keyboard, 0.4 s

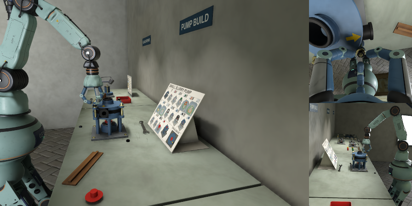R -304 221 965, 1 100 1, -43 1 -90, 30, tips 0 -23 132, 20 12 133, -19 11 132. Base. Camera 1258, 0 22 98, 100 -1 0

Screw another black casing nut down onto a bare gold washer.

> a35 r13 w23 q26
